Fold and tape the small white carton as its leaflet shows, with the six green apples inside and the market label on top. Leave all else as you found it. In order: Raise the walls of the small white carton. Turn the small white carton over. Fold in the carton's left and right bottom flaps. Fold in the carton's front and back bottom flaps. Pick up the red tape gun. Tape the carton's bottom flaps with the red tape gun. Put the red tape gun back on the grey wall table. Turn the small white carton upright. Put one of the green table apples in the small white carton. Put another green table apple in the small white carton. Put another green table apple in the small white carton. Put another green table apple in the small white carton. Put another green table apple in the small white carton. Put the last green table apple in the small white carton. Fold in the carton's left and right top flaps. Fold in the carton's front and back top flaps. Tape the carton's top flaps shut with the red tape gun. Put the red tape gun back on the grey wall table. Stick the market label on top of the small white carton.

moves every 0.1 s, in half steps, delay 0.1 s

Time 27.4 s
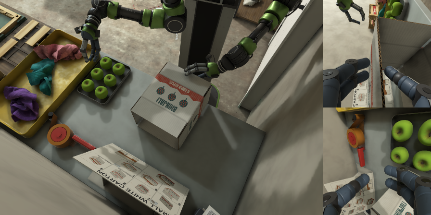C564 R413709418486574434533567567024t500479645i512520647m488520647e512689459 L527724405402514487513599502021t500520646i512481647m488481647e635670472

Lt500494500i500505500m500505500
Lt500494500i500505500m500505500
Lt500494500i500505500m500505500
Lt500494500i500505500m500505500
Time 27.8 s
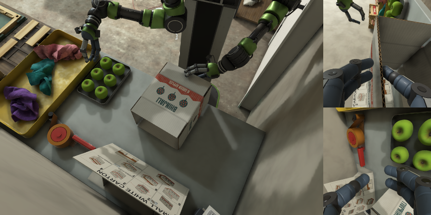C564 R413709418486574434533567567024t500479645i512520647m488520647e512689459 L527724405402514487513599502009t500513646i512487647m488487647e634670472

Lt500497500i500505500m500505500
Lt500500499i500505500m500505500
L496494499502500501500i500505500m500505500
L488472493508498501500t500494498i500502499m500502499
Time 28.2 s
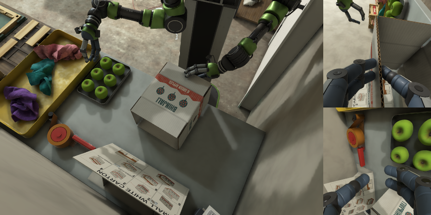C564 R413709418486574434533567567024t500479645i512520647m488520647e512689459 L527724405402514487514599502002t500510646i512491647m488491647e634670472

L478450486515498501500t500488496i500504498m500504498
L468432478521498501500t500484493i500507496m500507496
L463422474525498501500i500509496m500509496
L458420470527498501500t500487494i500510495
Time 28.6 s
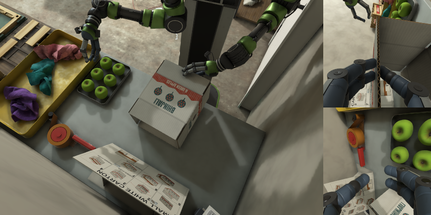C564 R413709418486574434533567567024t500479645i512520647m488520647e512689459 L523715402402514487513599511000t500508645i512492647m488492647e633672470

L456420469529498502500
L455424467528496504500
L453426464529494502500
L450430461530494500500
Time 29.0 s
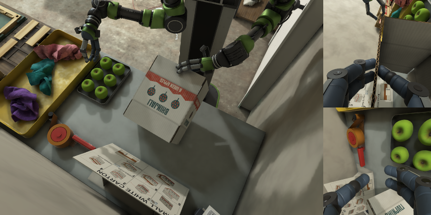C564 R413709418486574434533567567024t500479645i512520647m488520647e512689459 L515701397402516488512595529000t500507645i512492646m488492647e626679463

L445432459530494498500
L442438456531494496500
L440444453534492493500i500511495m500510495
L438450448535492491500
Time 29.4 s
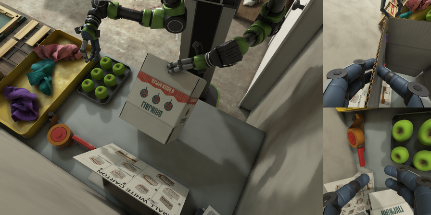C564 R413709418486574434533567567024t500479645i512520647m488520647e512689459 L506691390403519487511589545000t500507645i512491647m488492647e615686451

L438456448536488489500
L440458453532480493500
L450462463528470493500
L459466477520460497500
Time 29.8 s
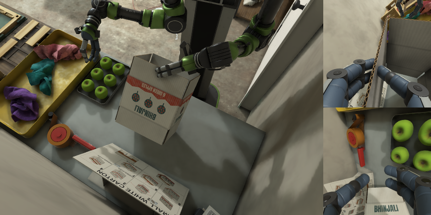C564 R413709417486574434533567567024t500479645i512520647m488520647e512689459 L494682380406529483511575566000t500507645i512491647m488492647e600691434

L468472488513452498500t500489495
L475480499506446500500
L477486505502444501500
L478492507500444500500
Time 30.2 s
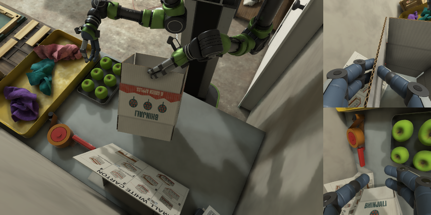C564 R413709418486574434533567567024t500479645i512520647m488520647e512689459 L488678377413533462495569572000t500507645i512491647m488492646e597692430

L478492507500444500500
L476494506499444502500
L476496508499444502500
L476498508499444502500
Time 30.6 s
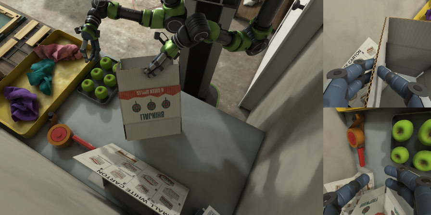C564 R413709418486574434533567567024t500479645i512520647m488520647e512689459 L484677377434533432468569565000t500507645i512491647m488492646e596692429

L474498508500444500500
L475500506500444500500
L475500506500444500500
L475502504500444500500
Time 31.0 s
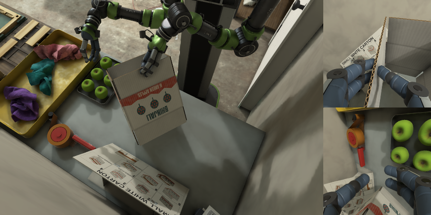C564 R413709418486574434533567567024t500479645i512520647m488520647e512689459 L479677378461533414448569550000t500507645i512491647m488492646e585691426

L475502504500444500500
L475504504500444500500
L476504502499446502500
L483504500499452502500
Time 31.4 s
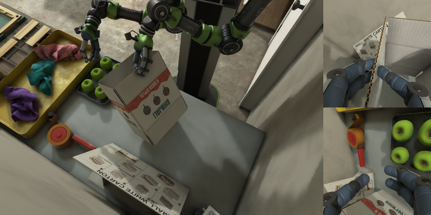C564 R413709418486574434533567567024t500479645i512520647m488520647e512689459 L475678378493533406434569529000t500507645i512491647m488492646e569688427

L498506495501462503500t500490496i500512495m500511495
L521510484503478503500
L544514473504492506500
L558514468509500512500
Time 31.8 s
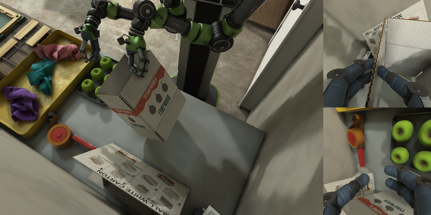C564 R413709418486574434533567567024t500479645i512520647m488520647e512689459 L475680376513534407428568515000t500507645i512491647m488492646e559685427

L561510467512504515500
L561508467515504518500
L559506466516506521500
L559506466515506522500
